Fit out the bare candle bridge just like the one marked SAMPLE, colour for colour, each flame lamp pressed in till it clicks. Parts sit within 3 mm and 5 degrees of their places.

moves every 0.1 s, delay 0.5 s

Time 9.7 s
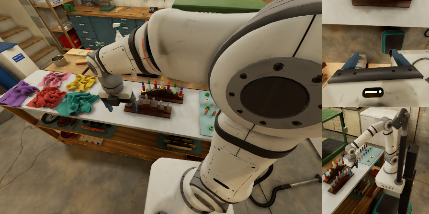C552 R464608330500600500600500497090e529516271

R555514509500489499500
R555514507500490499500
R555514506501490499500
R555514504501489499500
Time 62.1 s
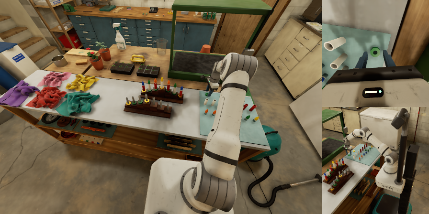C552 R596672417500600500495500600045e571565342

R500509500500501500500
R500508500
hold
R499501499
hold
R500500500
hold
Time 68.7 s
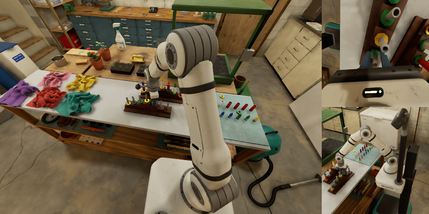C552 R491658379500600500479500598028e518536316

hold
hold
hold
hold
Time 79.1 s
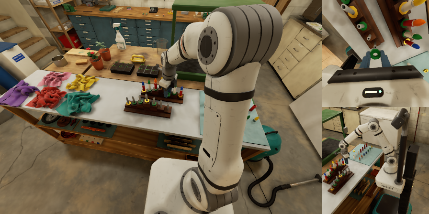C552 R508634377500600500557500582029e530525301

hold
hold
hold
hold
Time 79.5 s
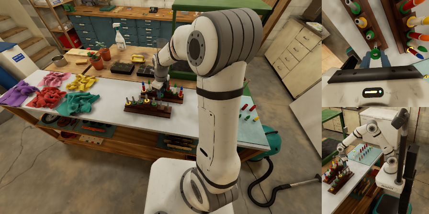C552 R502636377500600500555500584029e528526303

R500509500
R500518500
R500524500
R501524500
R501520500
R500515500
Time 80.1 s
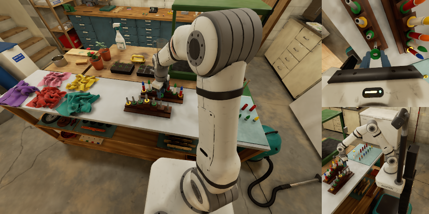C552 R502636377500600500554500584029e528526304

R500518500
R500524500
R500529500
R500501499
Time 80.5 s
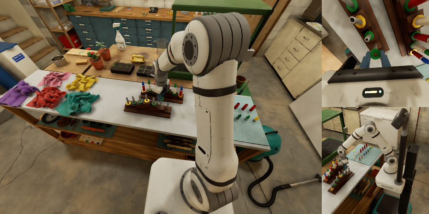C552 R503646377500600500554500584029e526529309

hold
hold
hold
hold
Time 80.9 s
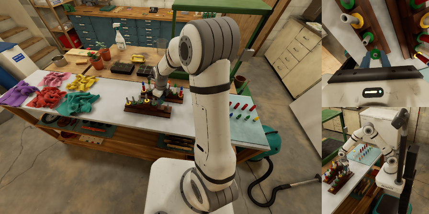C552 R503651377500600500554500584029e525531311

R500505500
R500511500
R501516500
R500519500
R500520500
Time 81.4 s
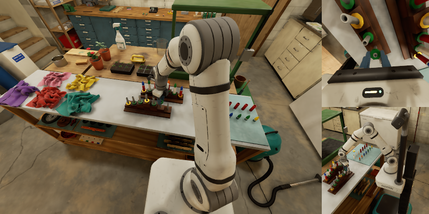C552 R502651377500600500554500584029e525531311

R500519500
R500514500
R500508500
R500503500
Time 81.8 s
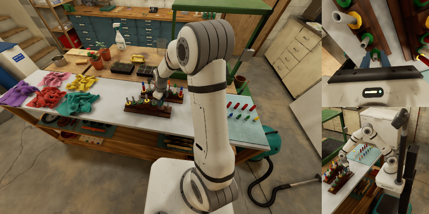C552 R502657377500600500554500584029e524533314

hold
hold
hold
R500500500500500500517
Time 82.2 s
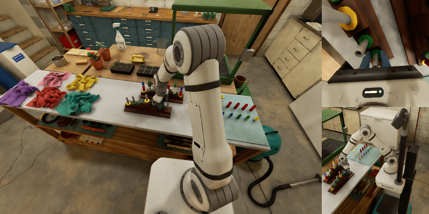C552 R502664377500600500554500584029e523536318

hold
hold
hold
hold
hold
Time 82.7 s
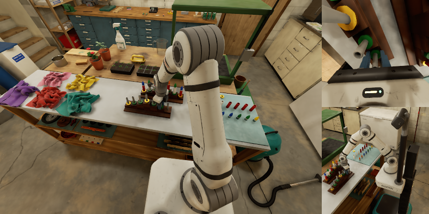C552 R502664377500600500554500584031e523536318

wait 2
R500488500
R500475500
R500460499
R504453500
R520461506500497500500
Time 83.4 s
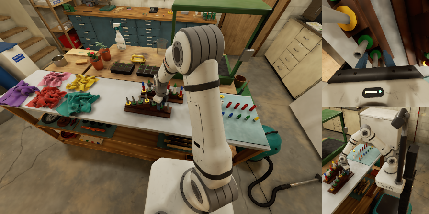C552 R502664377500600500554500584046e523536318

R539476511500495500500
R551490515499494500500
R554496516499493500500
R554500515500493500500
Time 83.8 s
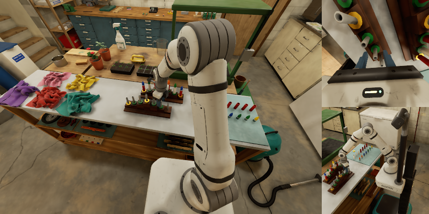C552 R503649377500600500554500584046e526530310

R555502515501493499500
R555503516501494499500
R555504516500494499500
R555505516500493500500
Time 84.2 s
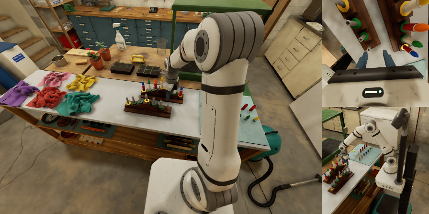C552 R522642383500600499547501588046e535528309

R555506515500493500500
R554507515500494499500
R554508516500494499500
R554508516501493499500
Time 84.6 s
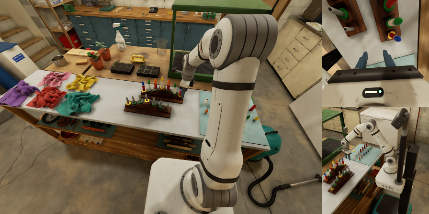C552 R546643389500600500538500592046e544531314

R554509515501493500500
R553511515500494500500
R553513515500494499500
R553514515501493499500
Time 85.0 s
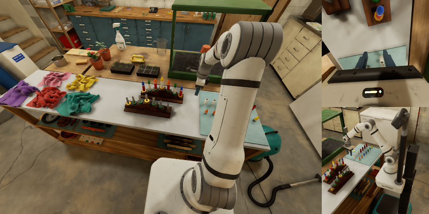C552 R569646396500600499529501596046e555536320

R552516515501493500500
R551520515500494500500
R549524514500494499500
R542529512501494499500
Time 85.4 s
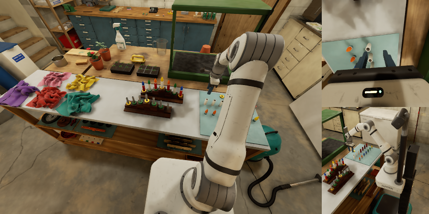C552 R592651403500600499519501598046e566545327

R533532509501494499500
R519528506501496500500
R508520503500497500500
R502509500
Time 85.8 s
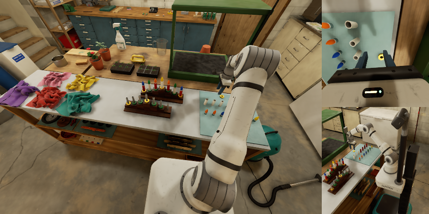C552 R614659409499600499509501600046e579558334

R500503500
hold
hold
hold
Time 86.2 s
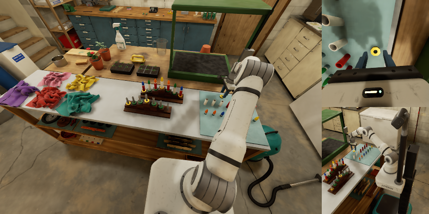C552 R624671412499600500503500600046e585570339

hold
hold
R499503499
R499506499501501500500
R499508499
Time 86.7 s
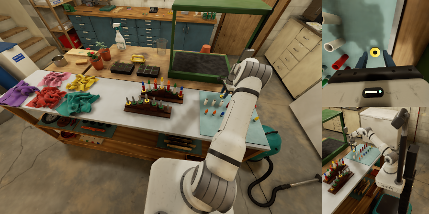C552 R624672412500600500502500600046e585570339

R500508499
hold
hold
hold
hold
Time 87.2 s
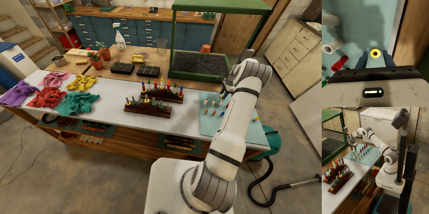C552 R623674412500600500503500600046e585571339

hold
R500500500500500500460
R500500500500500500460
R500500500500500500460
hold
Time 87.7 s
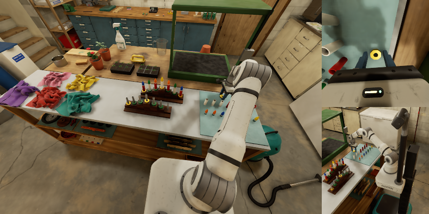C552 R623675411500600500503500600046e585571339

R500500500500500500464
hold
hold
hold
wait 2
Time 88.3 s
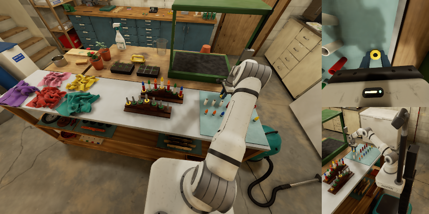C552 R623675412500600500503500600029e585572339

R497490499
R492481497500499500500
R478475492500498500500
R463475487499497500500
R454476485499497500500
R451479483500497500500
R451482483500497500500
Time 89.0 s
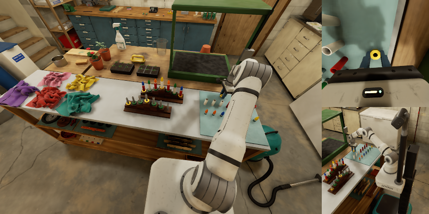C552 R622672411500600501503499600028e584568338

R450484483500497500500
R450485483499497501500
R450485483499497501500
R450486483500497501500
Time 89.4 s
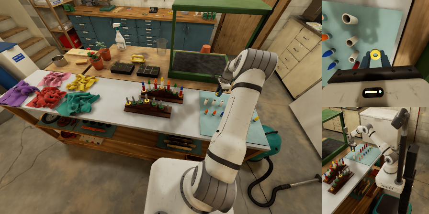C552 R604662405500600500498500600028e574553332

R450487483500497500500
R450487483499497500500
R449487483499497500500
R449487483500497501500
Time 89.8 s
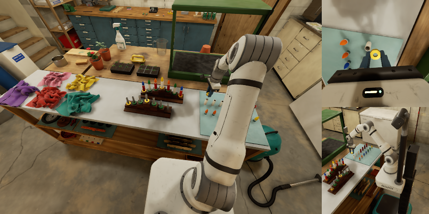C552 R583655398500600500494500600028e562542325

R450487483500497501500
R450487483500497501500
R450488483500497500500
R449488483500497500500
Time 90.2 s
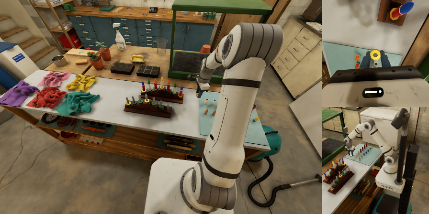C552 R561650391501600500489500599028e551534318

R450488483499497501500
R453490484499497501500
R458492486500497501500
R469497490
